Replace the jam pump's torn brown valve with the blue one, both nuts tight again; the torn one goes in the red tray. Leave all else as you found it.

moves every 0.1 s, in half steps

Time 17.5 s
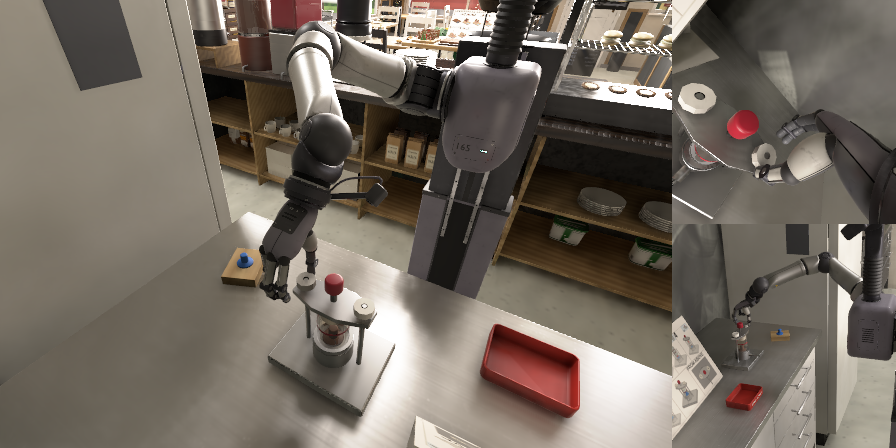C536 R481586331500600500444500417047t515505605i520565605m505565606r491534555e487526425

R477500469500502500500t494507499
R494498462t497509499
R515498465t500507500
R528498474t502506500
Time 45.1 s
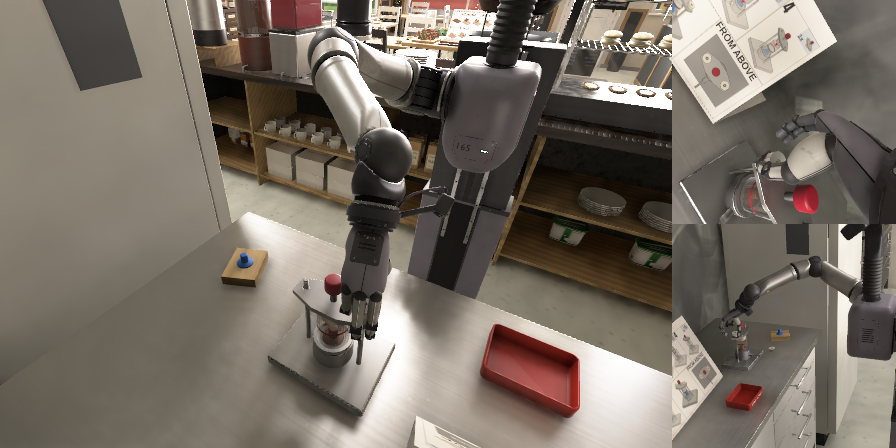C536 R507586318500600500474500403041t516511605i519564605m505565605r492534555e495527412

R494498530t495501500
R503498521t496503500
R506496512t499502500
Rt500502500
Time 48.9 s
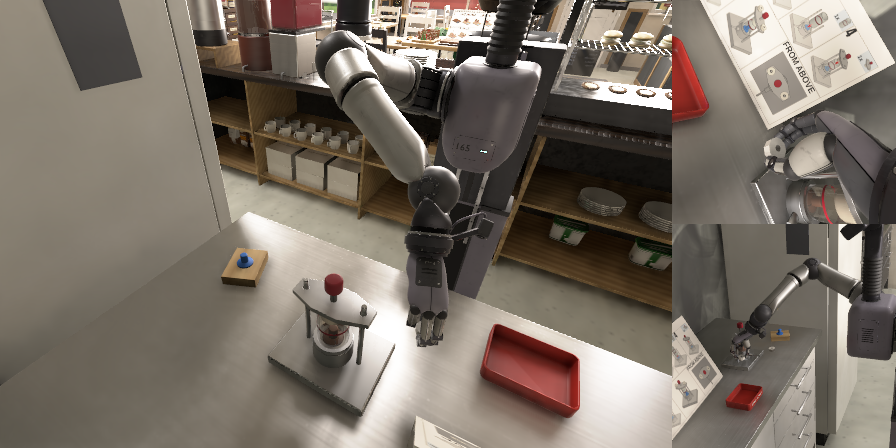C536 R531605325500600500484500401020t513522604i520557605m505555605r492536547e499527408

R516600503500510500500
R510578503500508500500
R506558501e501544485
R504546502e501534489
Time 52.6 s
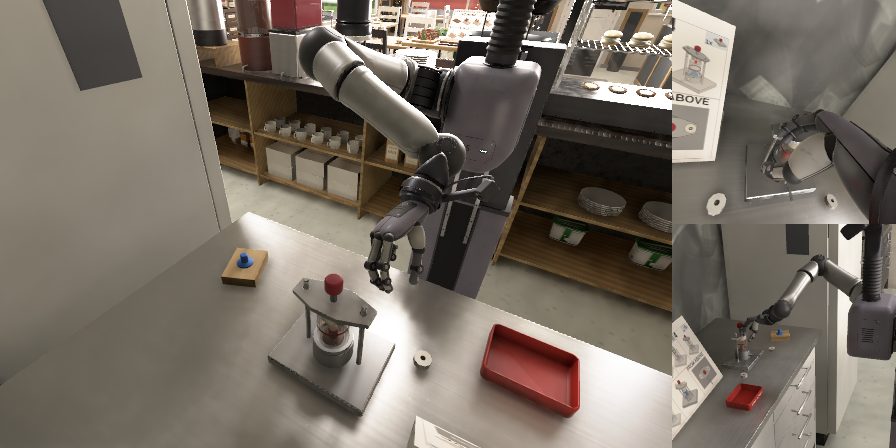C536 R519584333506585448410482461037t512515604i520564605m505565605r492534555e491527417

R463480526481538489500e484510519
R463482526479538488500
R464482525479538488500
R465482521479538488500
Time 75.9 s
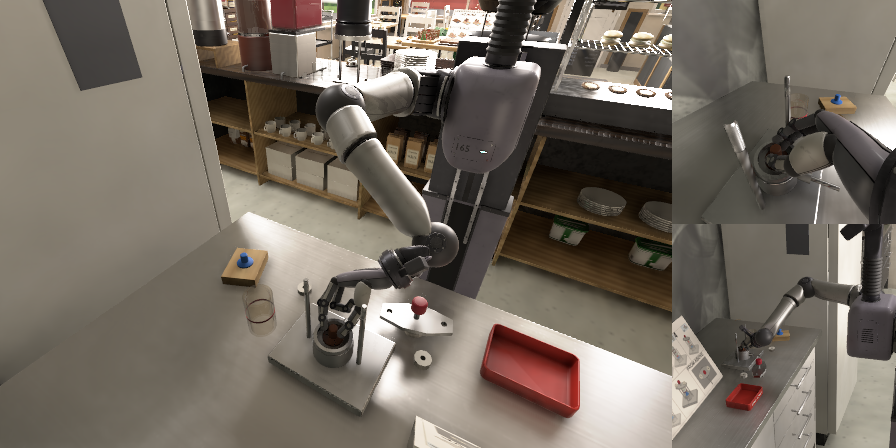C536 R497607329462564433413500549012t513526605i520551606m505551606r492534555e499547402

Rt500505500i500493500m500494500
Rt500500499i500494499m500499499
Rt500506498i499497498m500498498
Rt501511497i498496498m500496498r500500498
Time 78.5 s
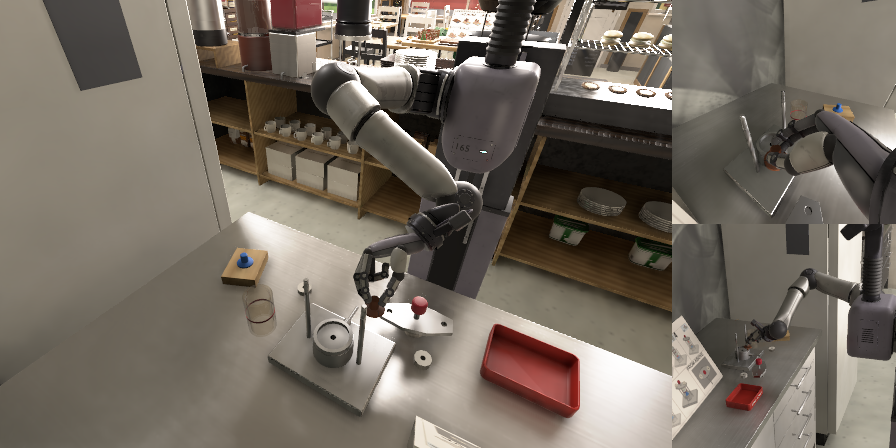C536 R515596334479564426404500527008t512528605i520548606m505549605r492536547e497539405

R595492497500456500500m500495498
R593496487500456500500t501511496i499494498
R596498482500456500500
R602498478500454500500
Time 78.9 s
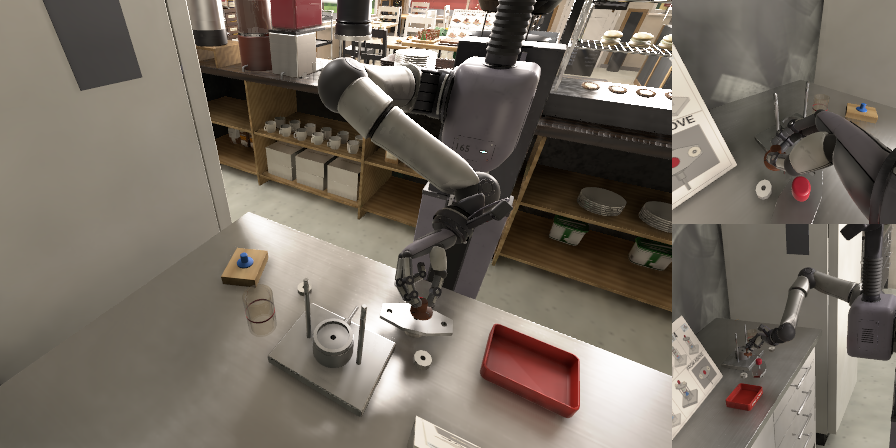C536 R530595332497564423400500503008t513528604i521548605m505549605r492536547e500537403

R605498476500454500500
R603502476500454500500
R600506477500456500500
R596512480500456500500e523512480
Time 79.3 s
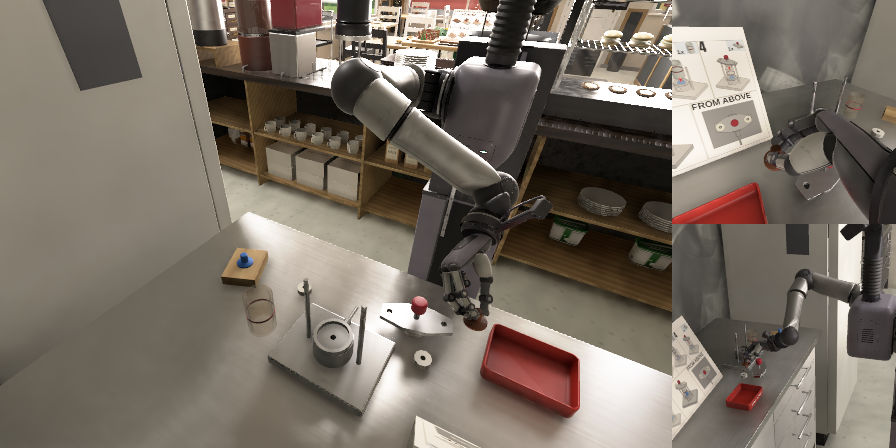C536 R551596328521564427404500472008t513528604i521548605m505549605r492536547e506536398

R594518481500456500500
R593526483500456500500
R589534486500460500500
R571534490500468500500
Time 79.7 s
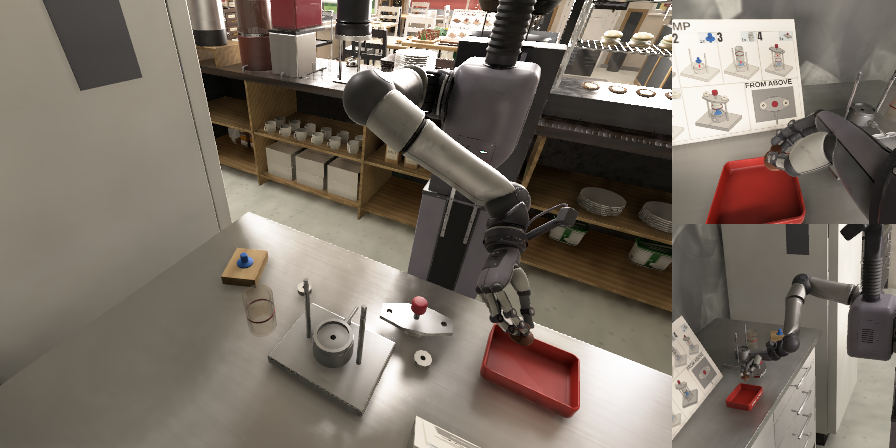C536 R568601325539565435414500448008t513528604i521548605m505549605r492536547e511539394

R549528495501476498500
R525514499
hold
hold
hold
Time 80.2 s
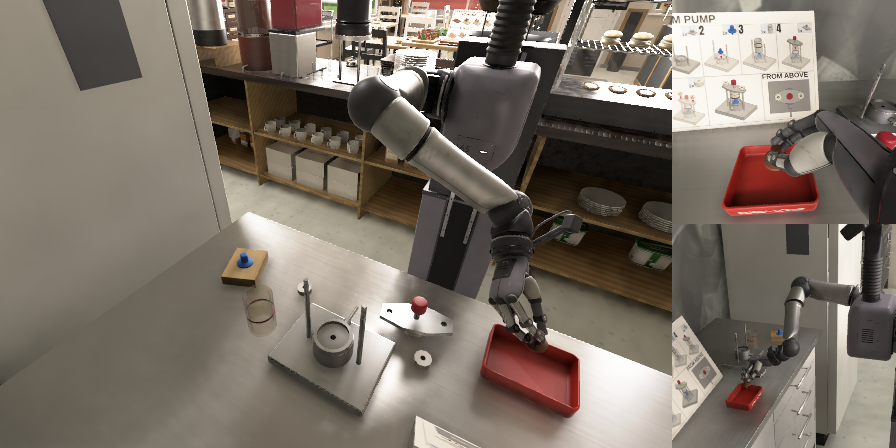C536 R573604325545565438419500442008t513528604i521548605m505549605r492536547e513541393

R504512497
R505526494
R509542491497500501500
R509548491
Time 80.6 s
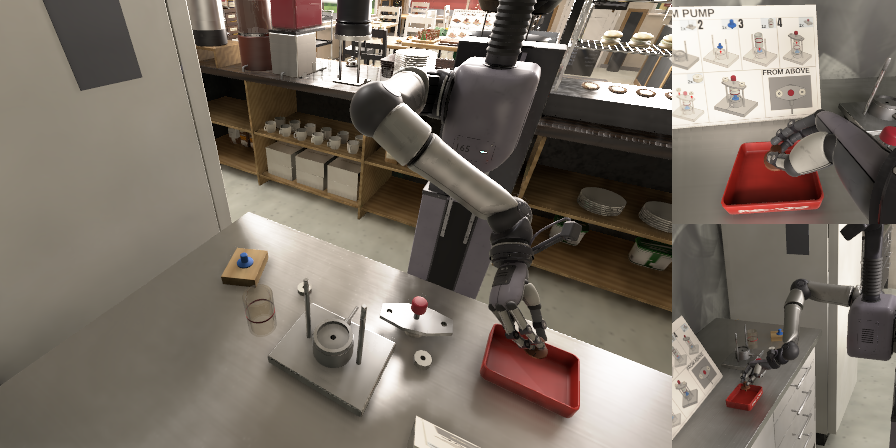C536 R574608324545564438419500442008t513528604i521548605m505549605r492536547e515544392

R505546494
R504536497
R502522501t501509498
Rt500506499i499496499m500497499
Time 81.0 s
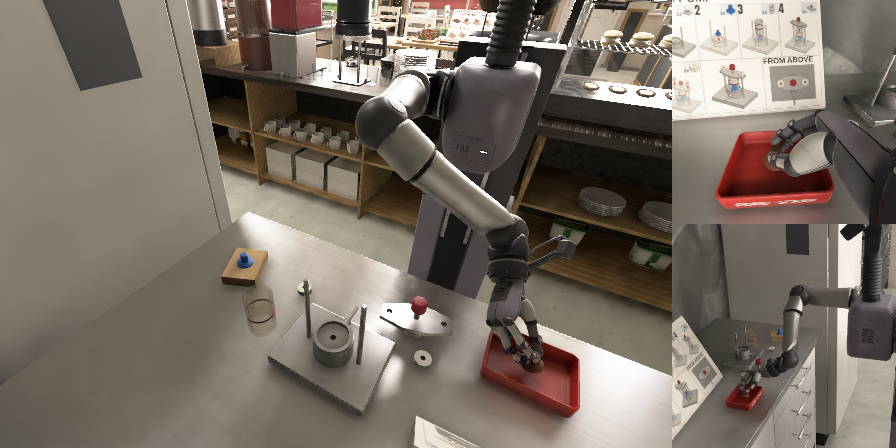C536 R574614323544564437419499442008t513528604i521548605m505549605r492536547e517549390

Rt500502500i500499500m500499500
Rt500500499i500501500m500501500
Rt500498500i500502500m500502500
Rt500497500i500503500m500504500
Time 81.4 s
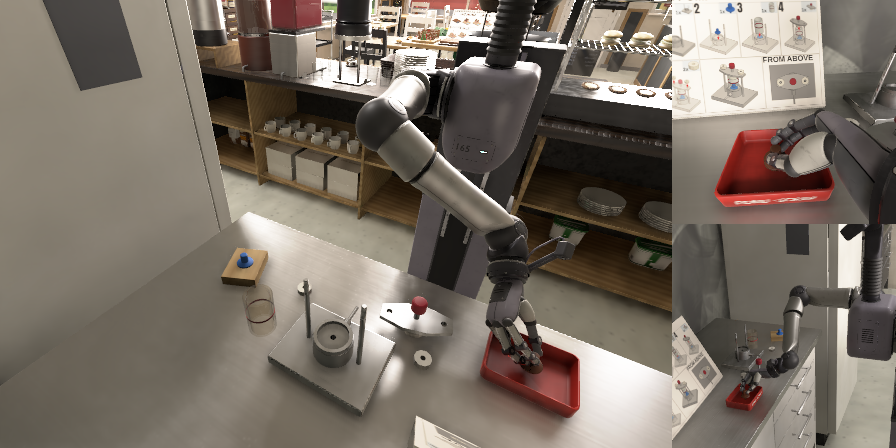C536 R574615323544564437419499442011t512526604i521550606m505551606r492536547e517549390

Rt500496500i500504500m500505500
Rt500494500i500509500m500508500r500499504
Ri499507500r500497505
Rr500498506
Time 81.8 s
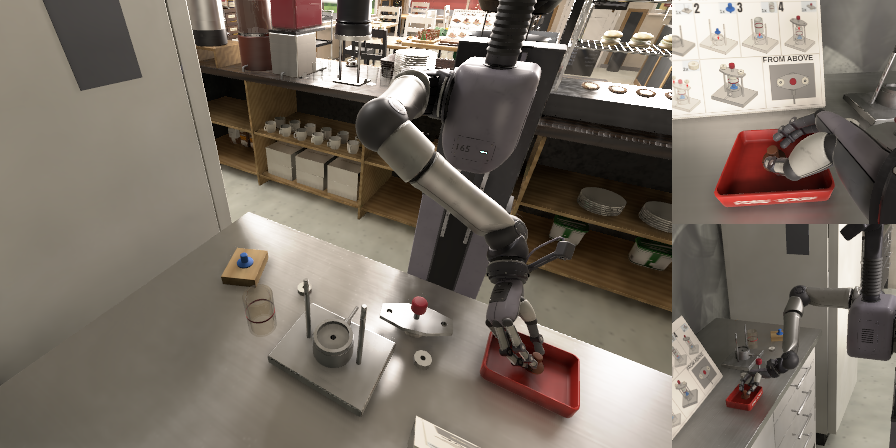C536 R574615323544564437419499442024t512521605i521558606m505558606r492535550e517549390

Rr500499505
hold
Rr500500502
hold
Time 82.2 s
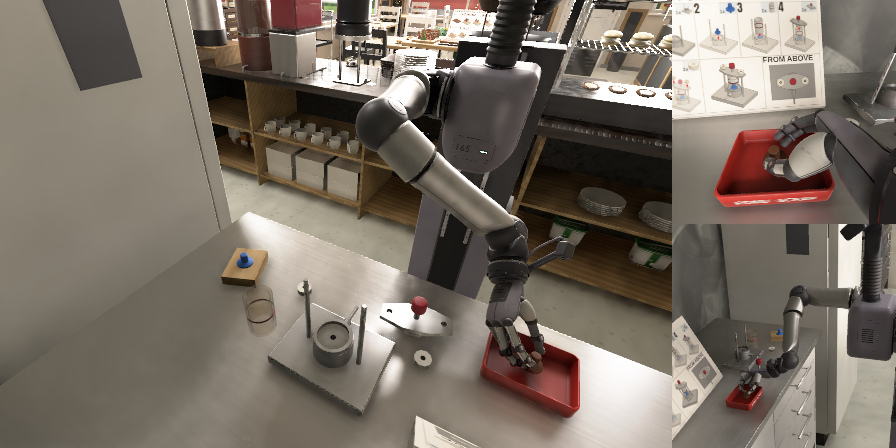C536 R574615323544564437419499442027t512520605i520559606m505560606r492534555e517549390

Rr500500501
hold
hold
hold
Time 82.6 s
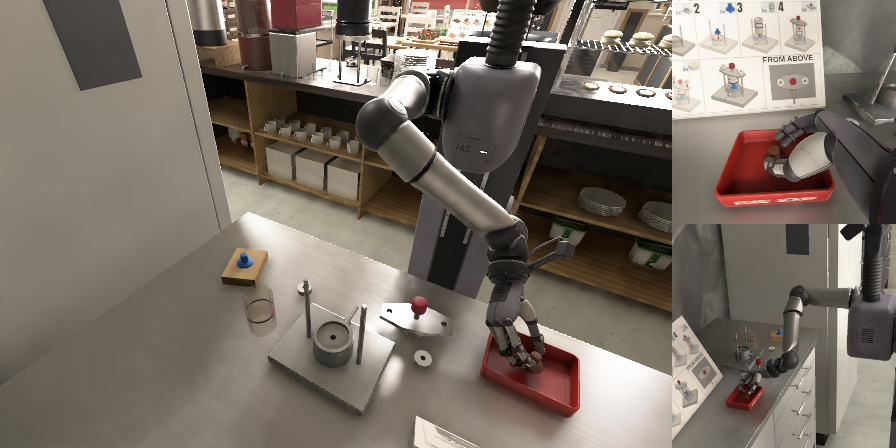C536 R574615323544564437419499442027t512520605i520559606m505560606r492534555e517549390

hold
R500500500
hold
hold
R498482504
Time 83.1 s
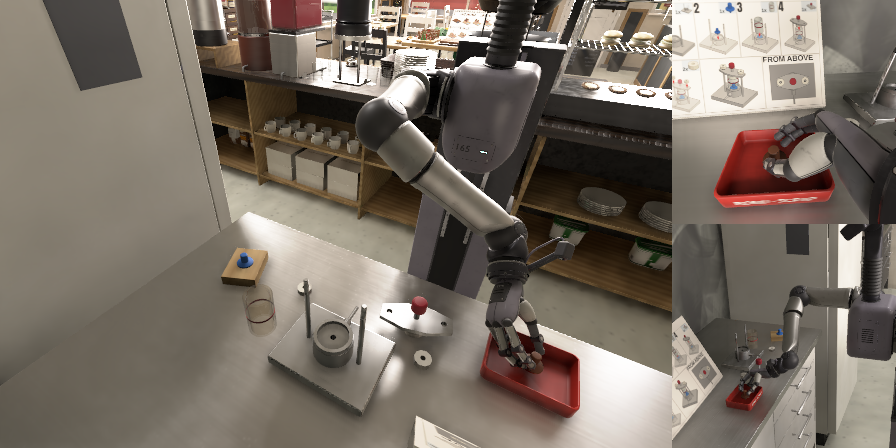C536 R574615323544564437419499442027t512520605i520559606m505560606r492534555e517549390

R492464507
R475442519503506499500
R456434532503512499500
R431440546502524501500e447458536
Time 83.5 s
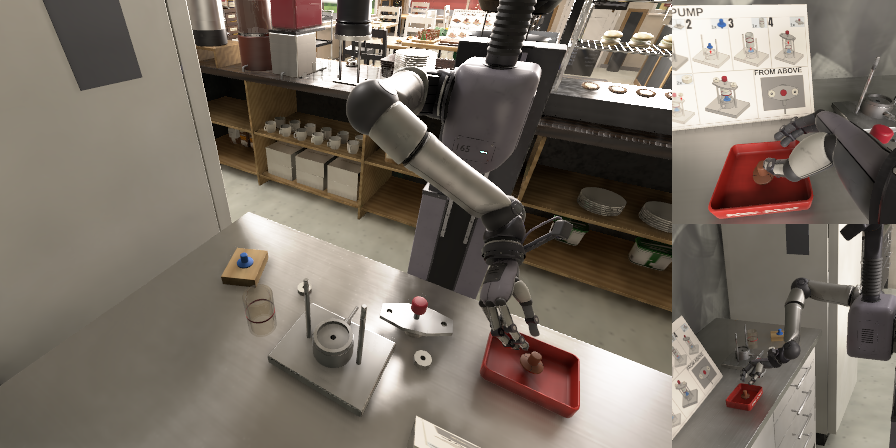C536 R568605326542564436416500446027t512520605i520559606m505560606r492534555e512543393

R411456555500532500500
R399468558500538500500
R395474560500540500500
R395476560500540500500
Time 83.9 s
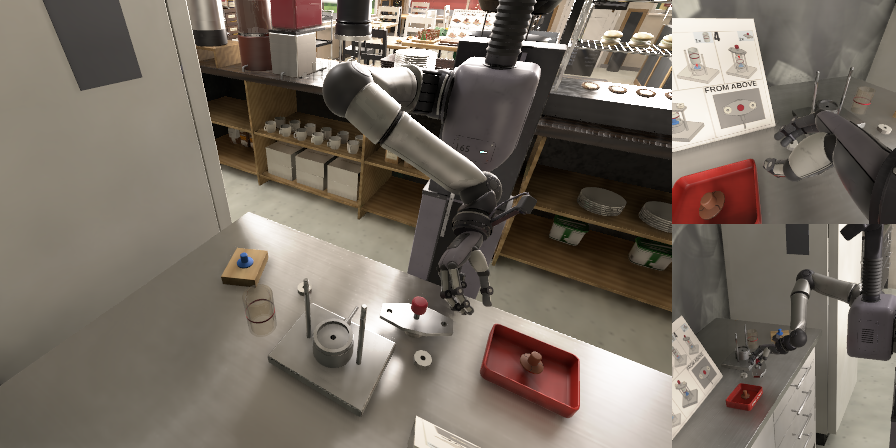C536 R550599336526564428406501466027t512520605i520559606m505560606r492534555e502538401

R395476560499540502500
R393478559499540502500
R392484561502540501500e448494561
R391488560502540501500
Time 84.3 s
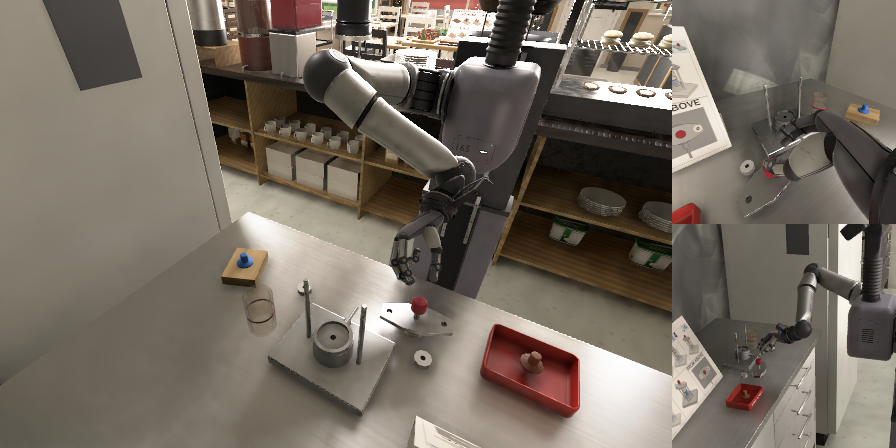C536 R530596347508565424401500490027t512520605i520559606m505560606r492534555e493535411

R392492561500540500500
R393494559500540500500
R394498558500540500500
R394504558502540501500
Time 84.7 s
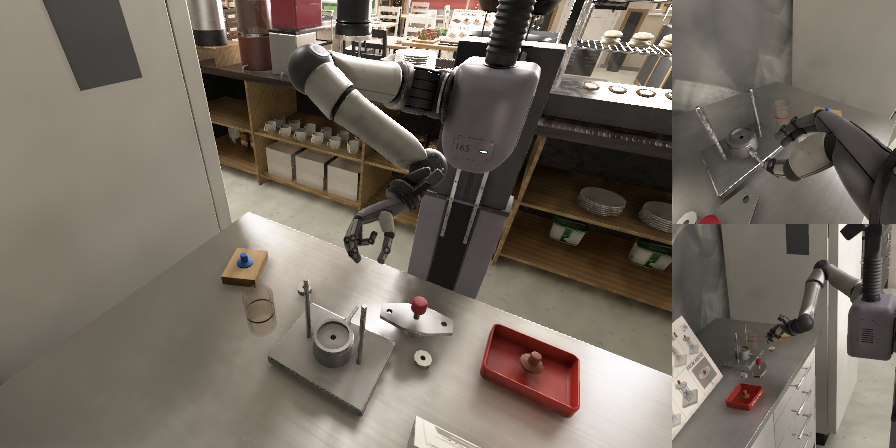C536 R509595357490565424401501514027t512520605i520559606m505560606r492534555e485535423

R394506558501540503500
R393510559499540502500e470518572
R394514558499540502500
R394520558500540500500
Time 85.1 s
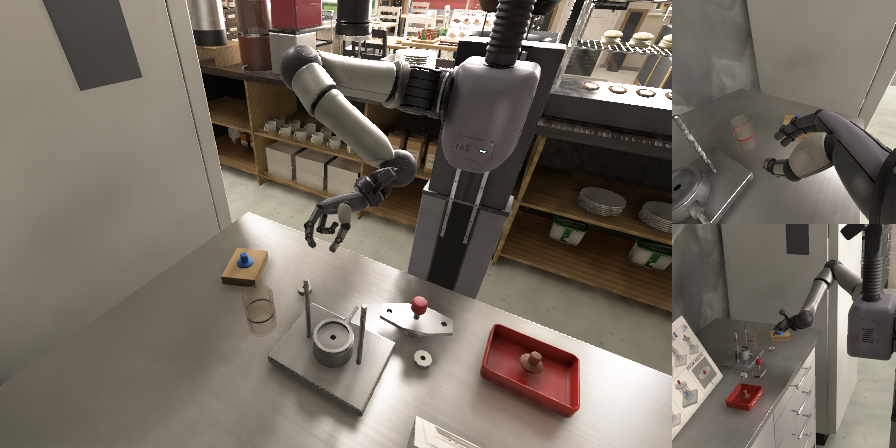C536 R489597368471564429407500538027t512520605i520559606m505560606r492534555e479537436

R397522557502540501500
R397526557502540501500
R398526555500538500500
R401526552500538500500
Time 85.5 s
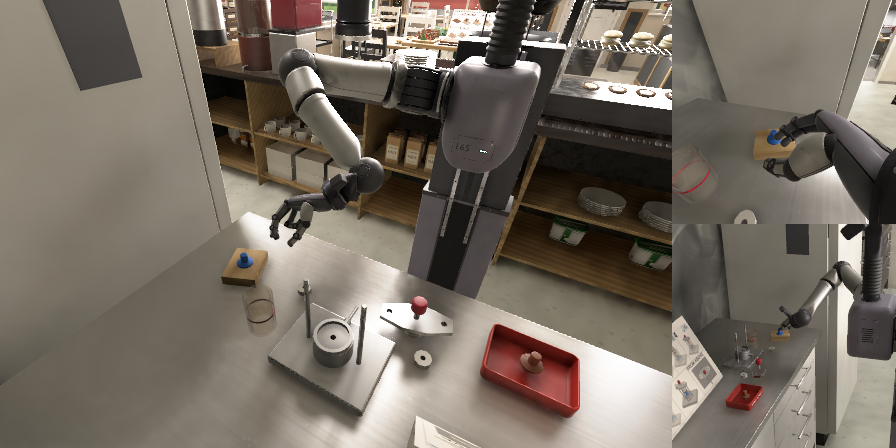C536 R469602378455565438419500559027t512520605i520559606m505560606r492534555e477540446

R408522548500534500500
R428518538501528503500
R451512527499520502500
R475506515
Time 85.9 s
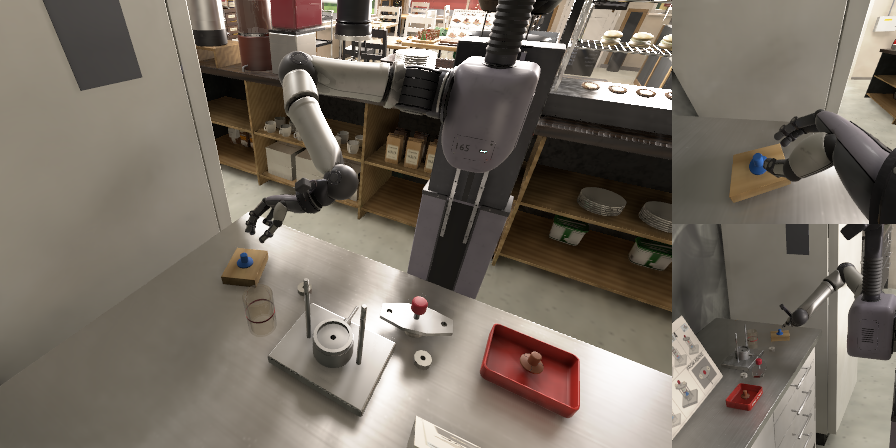C536 R456605385446564446430500571027t512520605i520559606m505560606r492534555e476542451

R490502506500504500500
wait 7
R503498499
hold
hold
R500510491
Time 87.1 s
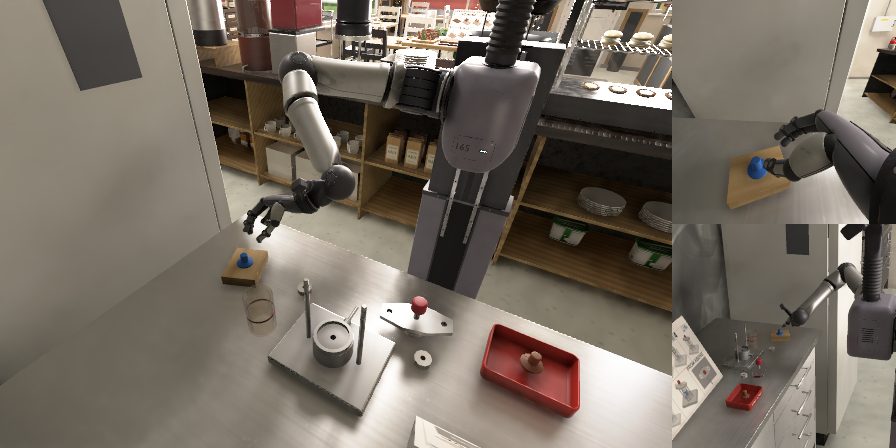C536 R456606385445564447430500572027t512520605i520559606m505560606r492534555e476543452

R495522482500502500500
R488534474e501514467
R483536472
R481532475
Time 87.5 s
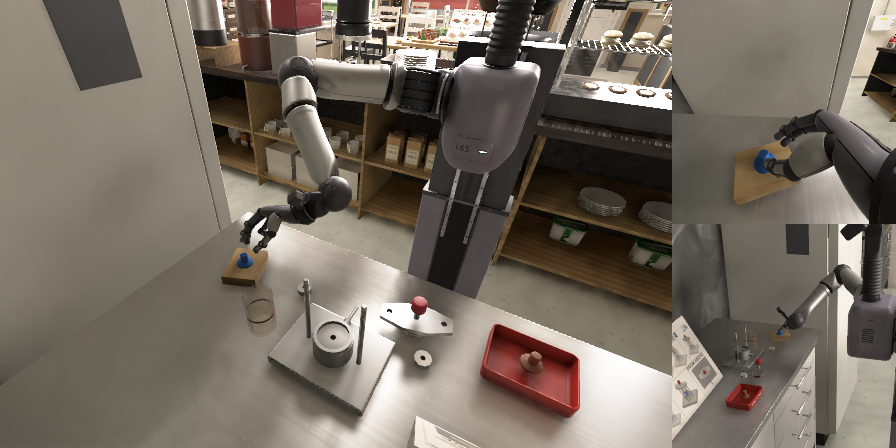C536 R454610382445564447431500572027t512520605i520559606m505560606r492534555e476545446

R483524481
R491514487
hold
hold
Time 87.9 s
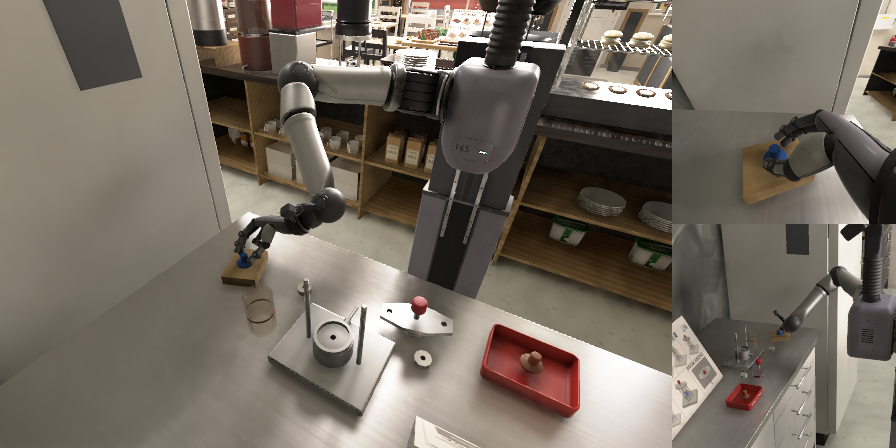C536 R451614379445564447431500572027t512520605i520559606m505560606r492534555e476546443

Rt500505500i500494500m500495500
Ri500493500m500494500
R502498501t500505500i500493500m500494500
Rt500505500i500493499m500494499
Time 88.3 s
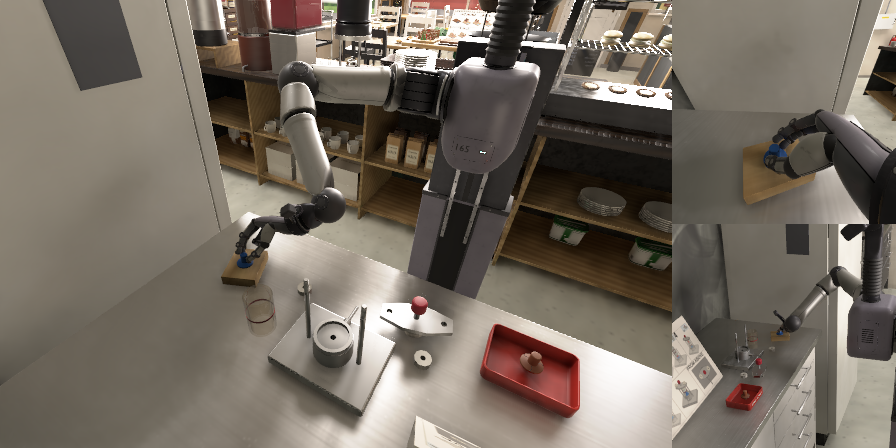C536 R451614379445564447431500572017t512524605i520553606m505554606r492534555e476546443

Rt500505500i500493499m500494499
Rt500505500i500494500m500494500
Rt500500499i500499500m500495500
Ri499500499m500495500
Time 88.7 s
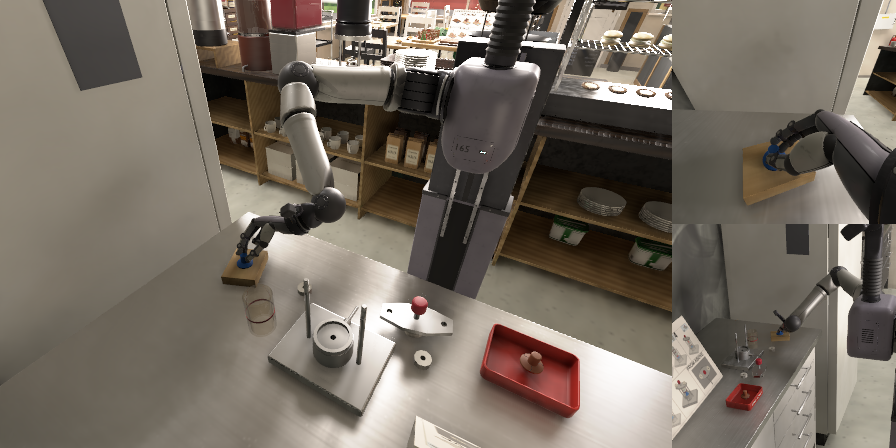C536 R451614379445564447431500572010t512526605i521549606m505548606r492534555e476546443

Rt501507498i499495498m500499499
Rt501512497i499493498m500498498r500500498
R503496499
R503486499m500497498r500500497
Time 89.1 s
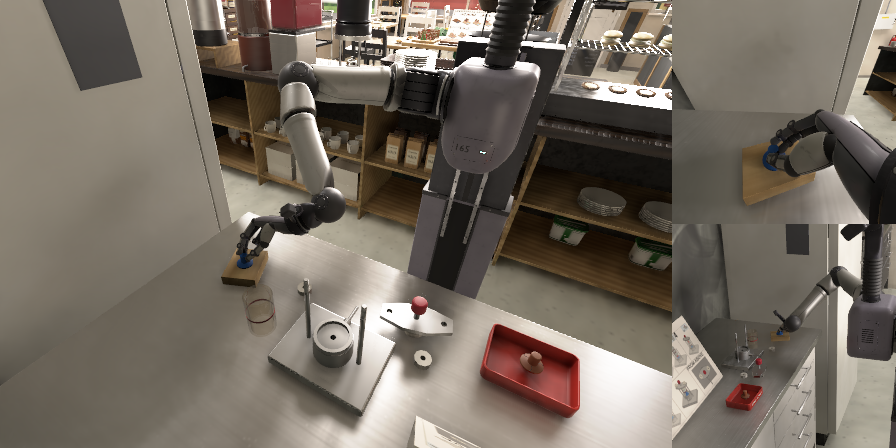C536 R451614379445564447431500572008t512527604i521548606m505548605r492534554e476546443

R502474501
R502466501t502509498r500500498
R502468501
R503478499r500500498
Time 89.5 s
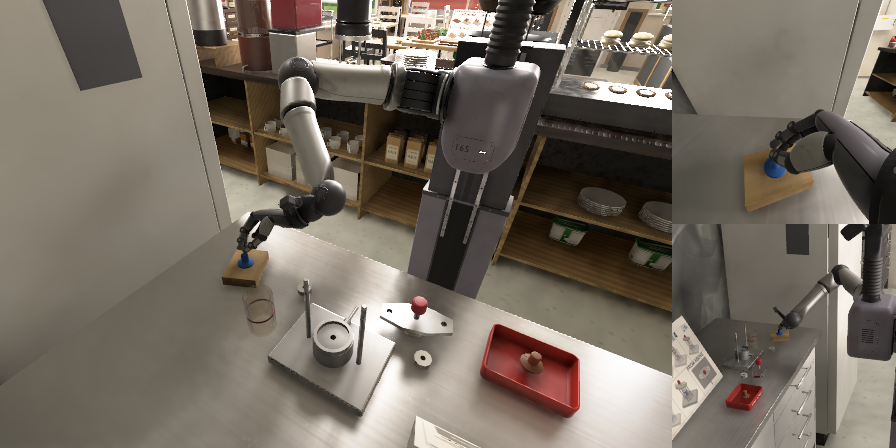C536 R451610379445564447431500572000t513534603i520543604m505545604r492534552e476544445

Rt500503499r500500498
Rt499497502i500499501m500500502r500500504
Rt500499502m500498502r500500505
Rt500500501m500497501
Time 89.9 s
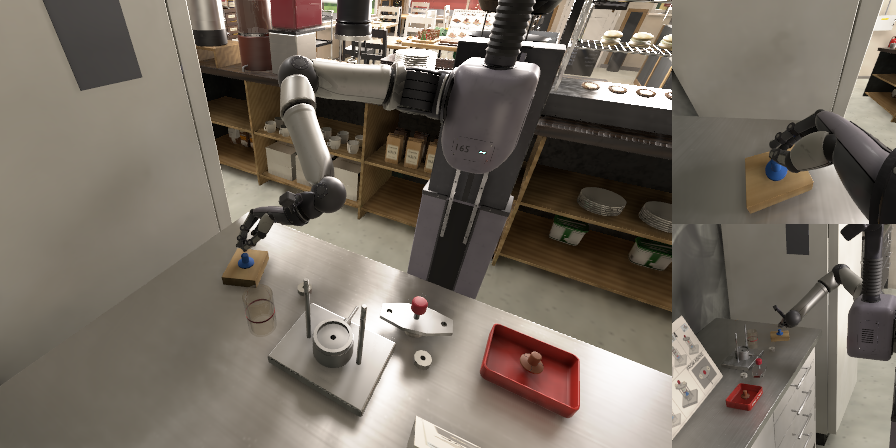C536 R451608379445565447431500572000t513534604i520543605m505545605r492534553e476543445

Rt500504500
Rt500501500m500501500
Rt500496500i501505500m500506500
Rt500489500i502512500m500512500
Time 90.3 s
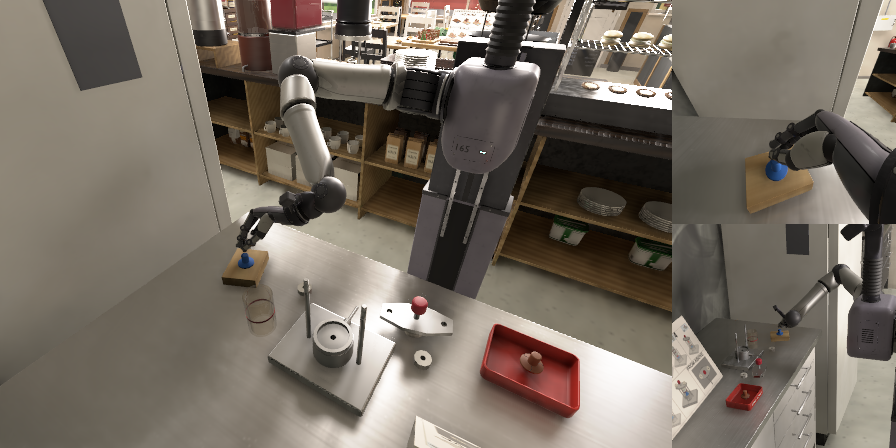C536 R451608379445564447431500572001t512532604i520545605m505546605r492534555e476543445

Rt500486500i500516500m500514500
hold
hold
Rm500502500
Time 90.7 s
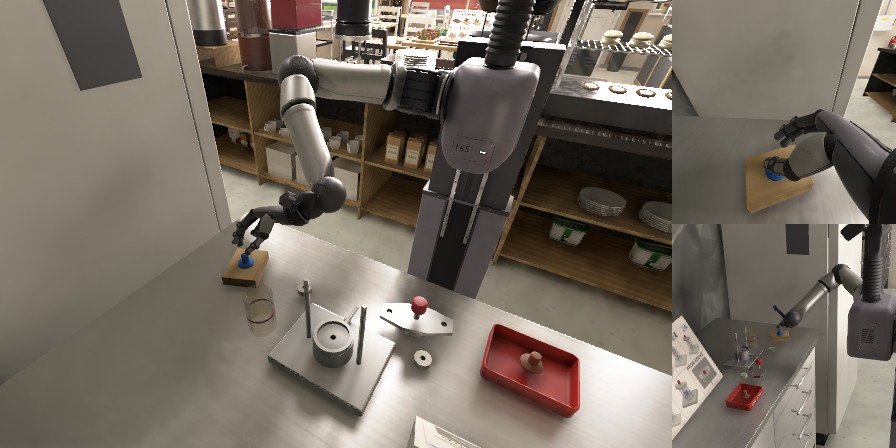C536 R451608379445564447431500572026t512520605i520559605m505559605r492534555e476543445

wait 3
R502502501
R502514501500498500500
R502526501500496500500
R503532499
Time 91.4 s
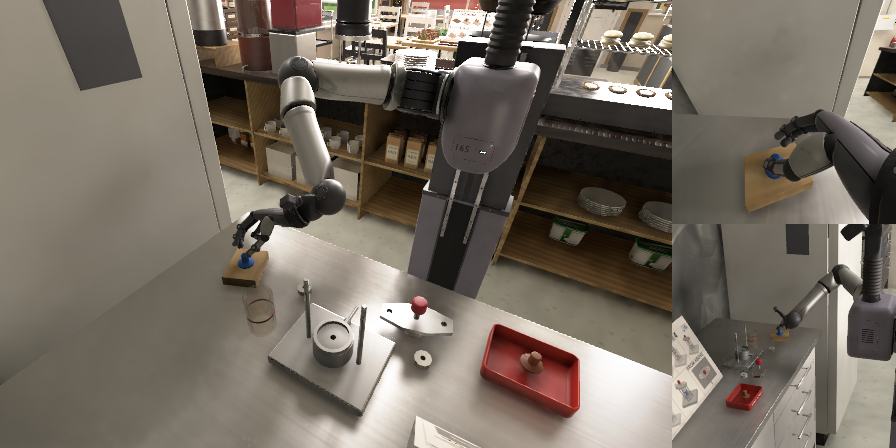C536 R451611379445565447430500572027t512520605i520559605m505559605r492534555e476544445

R503530499
hold
hold
hold
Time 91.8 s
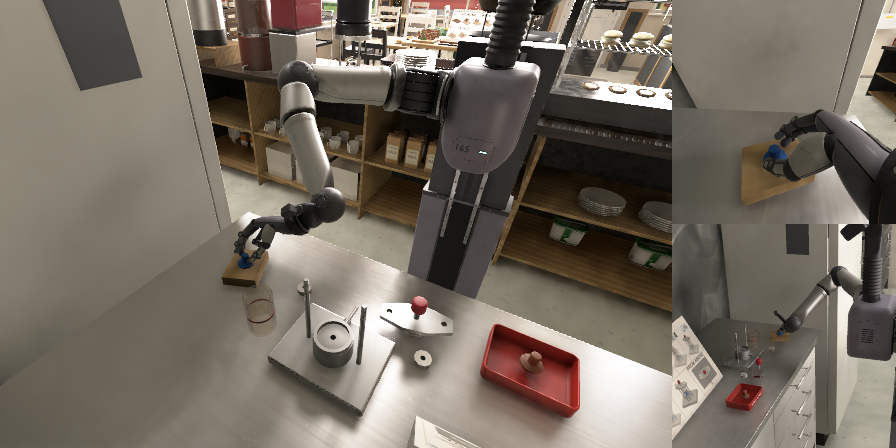C536 R451615379446565446430500571027t512520605i520559605m505559605r492534555e476546443

Rt500506500i500494500m500495500
hold
Rt500506500i500494500m500495500
Rt500505500i500494500m500495500
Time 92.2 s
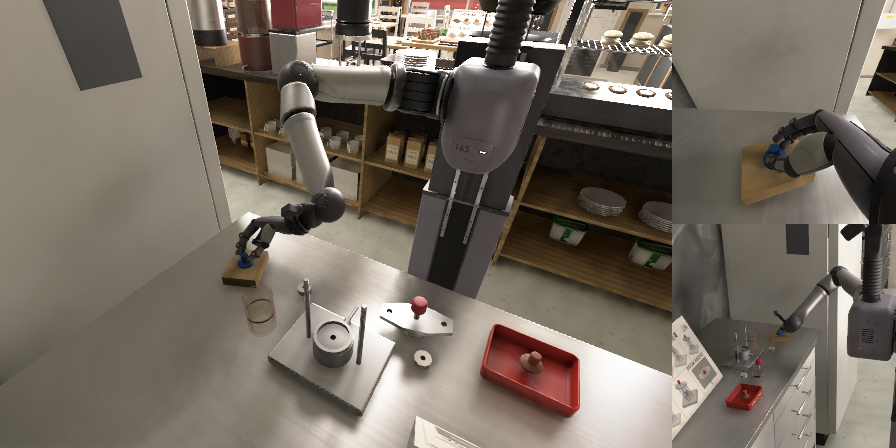C536 R451615379446565446430500571015t513526605i520553606m505554605r492534555e476546443

Rt500504500i500494500m500495500
Rt500500499i500494500m500495500
R502500501t500499500i500499500m500495500
Rm500494500
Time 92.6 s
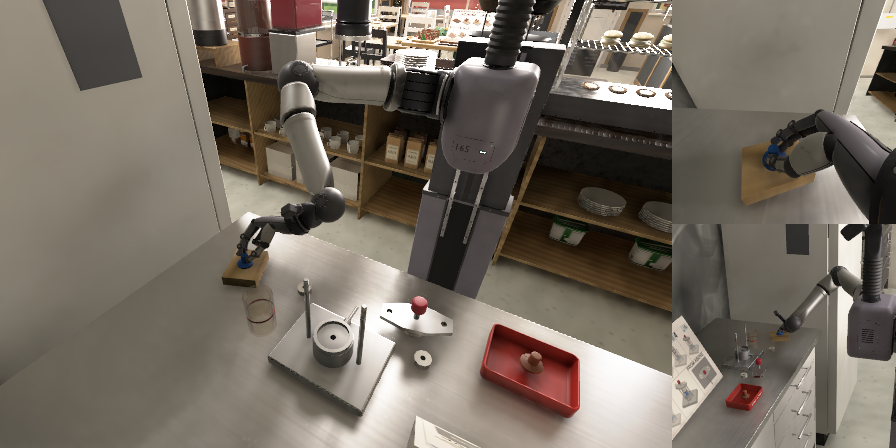C536 R451615379446564446430500571011t512525605i520549606m505548606r492534555e476546443

Rm500494500
Rt500503499i499497499m500498499
Rt501509498i499495499m499497498r500500499
Rt501513497i499493498m499496497r500500497
Rm499495497
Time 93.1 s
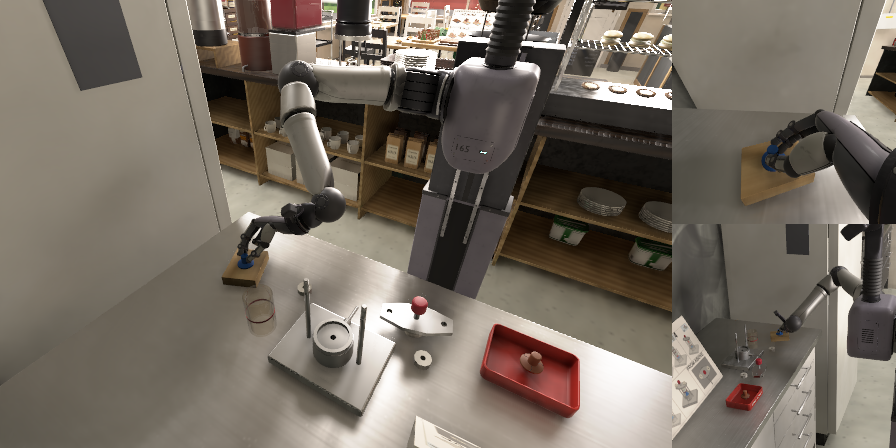C536 R451615379446564446430500571009t512525605i520547606m505547606r492534554e476546443

Rt501513496i499494498m500494497
Rm500495498r500500498
Rr500500498
Rt501511497m499496498r500500498
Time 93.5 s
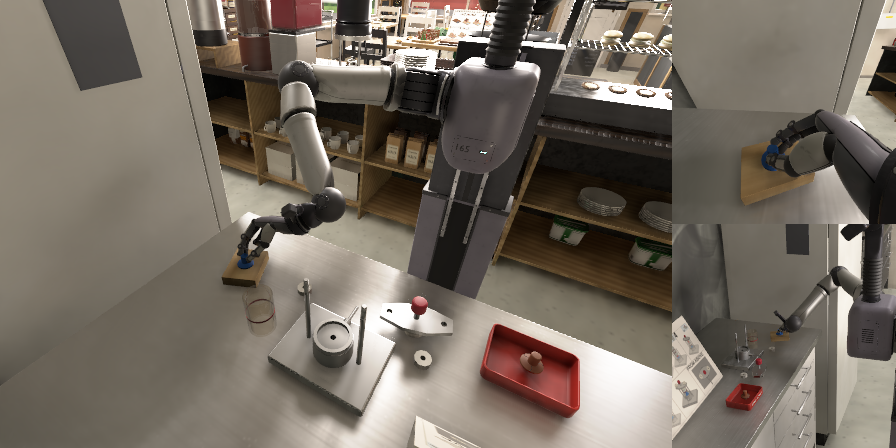C536 R451615379446565446430500571008t512526605i520547606m506546605r492534551e476546443

Rt501512496r500500498
R501496498i498493497r500500498
R501486498m500495498r500501498
R501474498t501511497m500496498r500501498
R502466501t502508498i499495498m500497499
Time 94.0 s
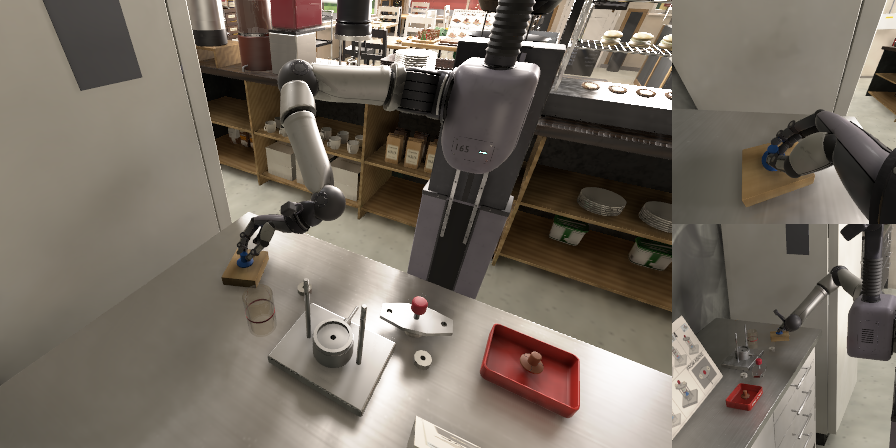C536 R451613379446565446430500571008t512526604i519547605m505546605r492535548e476545444

R504468502r500501499
R502478501
hold
hold
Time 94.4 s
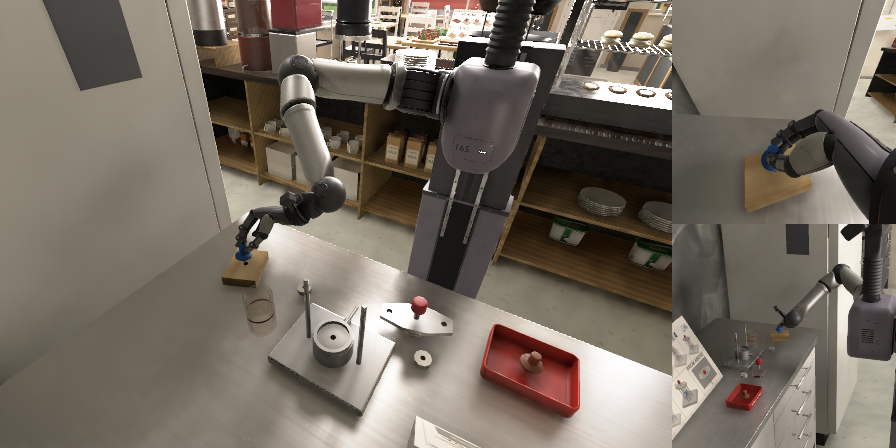C536 R451609379446565446430500571008t512526604i520548605m505546605r492536547e476543446

hold
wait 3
R512490488499498502500
R527480477499496502500
R550470457500494500500
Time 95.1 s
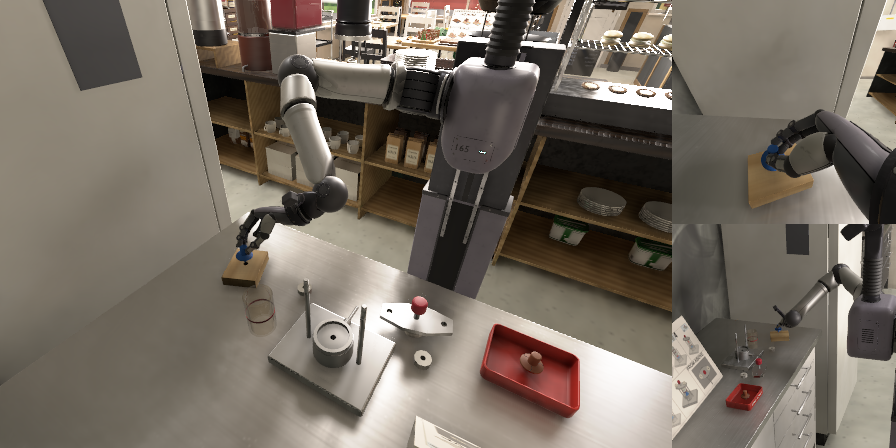C536 R452608378446564446429500571008t512526604i520548605m505546605r492536547e476543445

R570466443500492500500
R587468431500488500500
R598474427500486500500
R602480427500484500500e527494422
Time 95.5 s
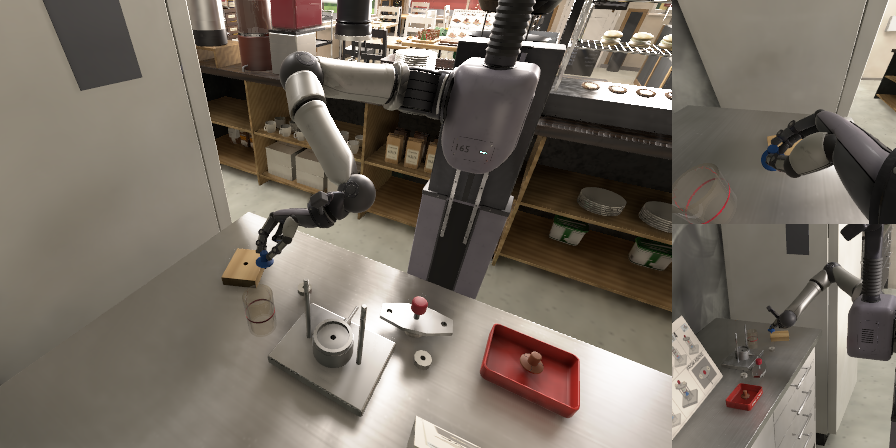C536 R467602366450564442425500566008t512526604i520548605m505546605r492536547e480539433

R604484428500484500500e532500420
R604486428500484500500
R601488425500486500500
R593488414500486500500
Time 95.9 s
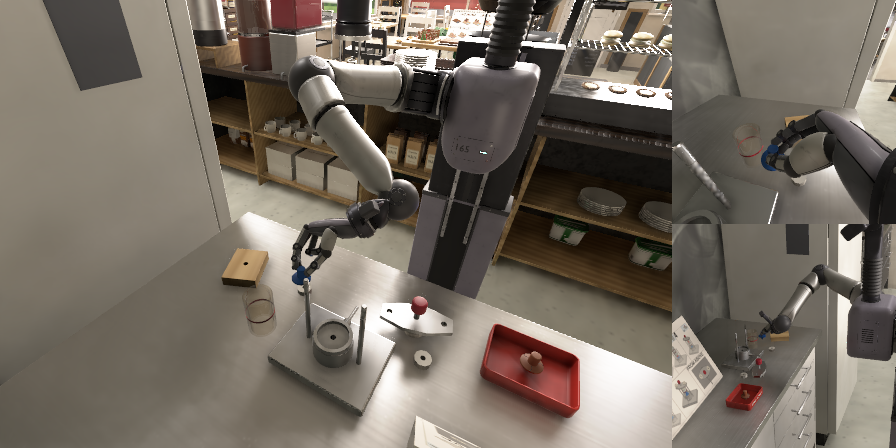C536 R485600353455564438419500558008t512526604i520548605m505546605r492536547e486539419

R581488406500486500500
R556490398500486500500
R534498403500486500500
R515512427t501509498i499494498
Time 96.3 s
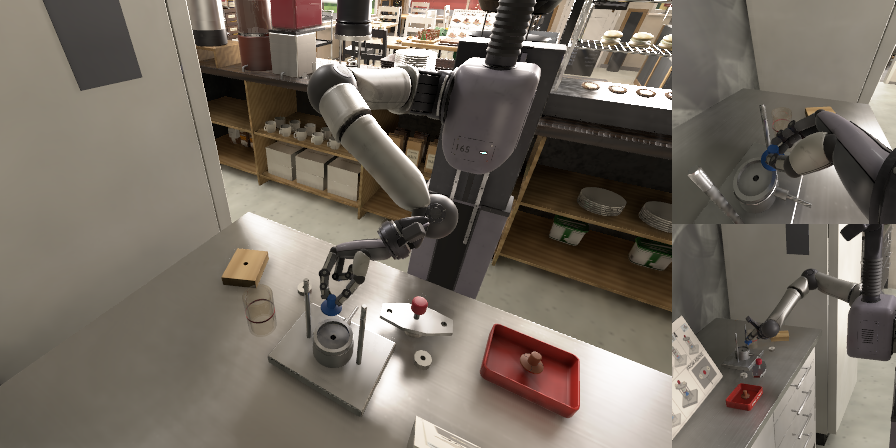C536 R497599335460564435414500552008t512526604i520548605m505546605r492536547e496540406

R506524461t501510497
R503522486t501512497i499493498
Rt501509498i499494498m500498499
Rt501508498
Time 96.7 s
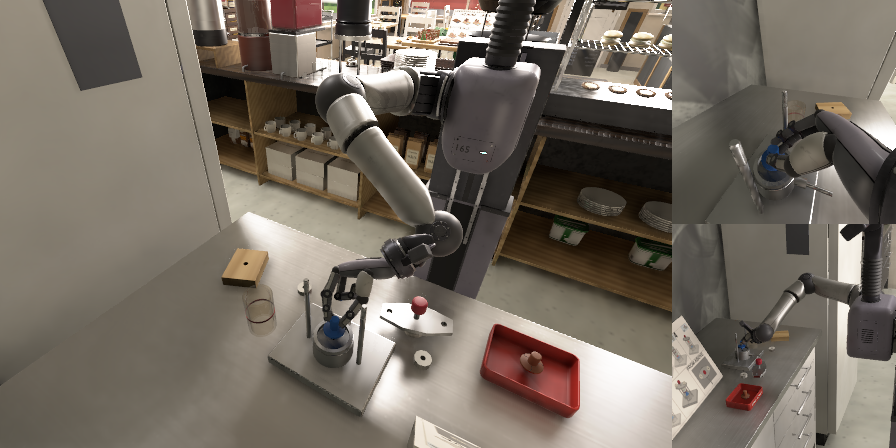C536 R497602330462564434413500550008t512526605i520548606m505546606r492536547e499543402

hold
hold
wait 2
R501498503
R500500504
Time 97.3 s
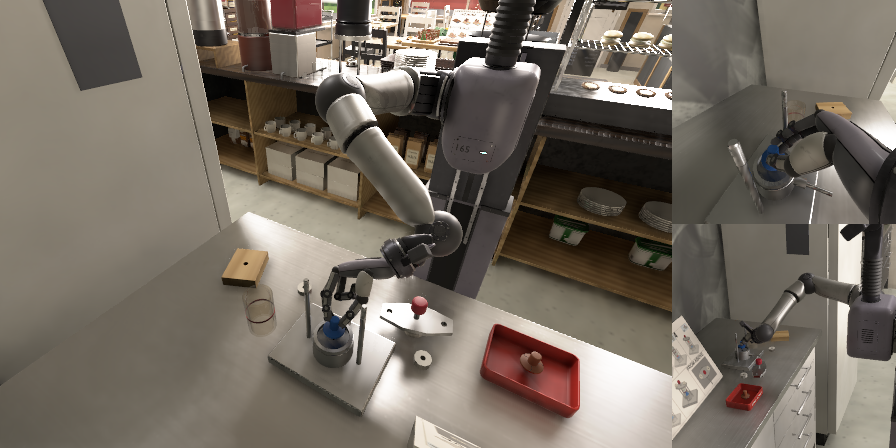C536 R497602330462564433413500550008t512526605i520547605m505546605r492536547e499543402

hold
R499504502
R502504501
R502506501
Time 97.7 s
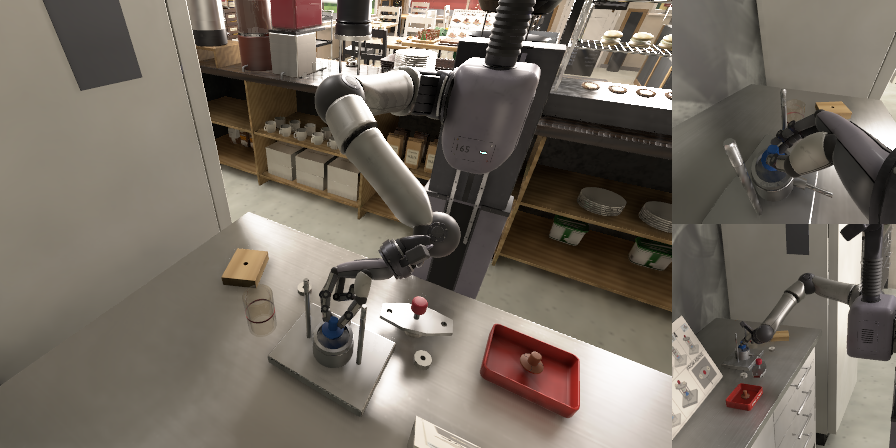C536 R497603330462564433413500550008t512526605i520547605m505546605r492536547e499543403

R503506499
R502506501
R502506501
R502506501
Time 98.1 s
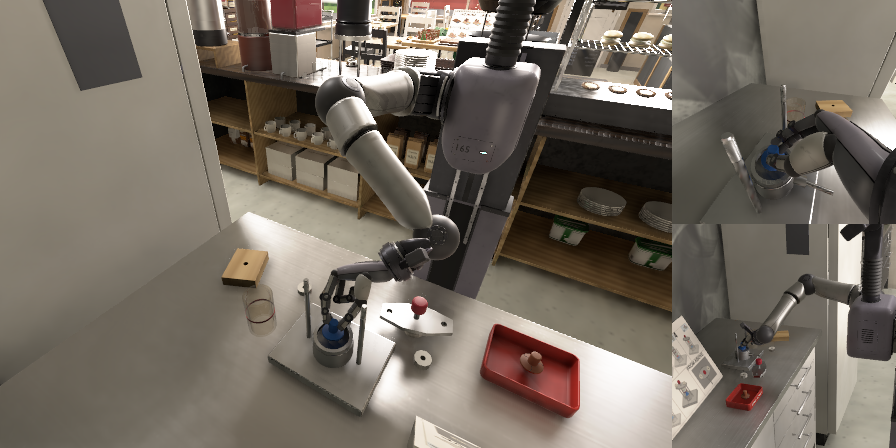C536 R497604330462564433413500550008t512526605i520547605m505546605r492536547e499544402

R502508501
R502508501
R502508501
R502508501
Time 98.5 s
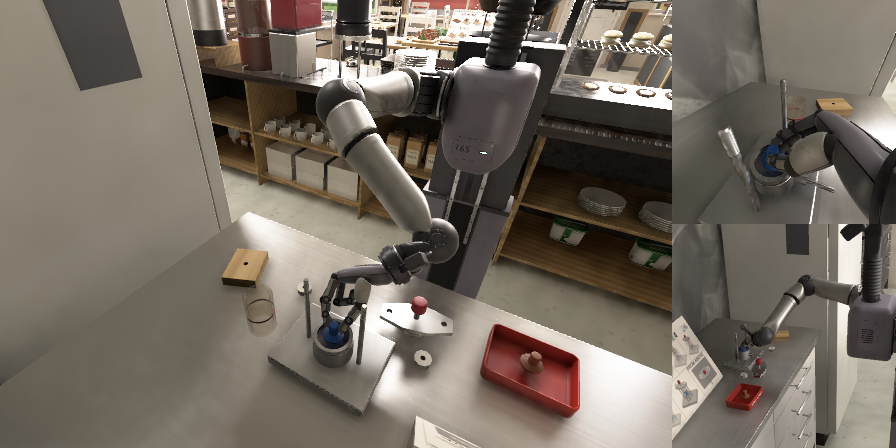C536 R497606330462564433413500550008t512526605i520547605m505546605r492536547e499545402

R502506501t502509498
R502504501
hold
hold
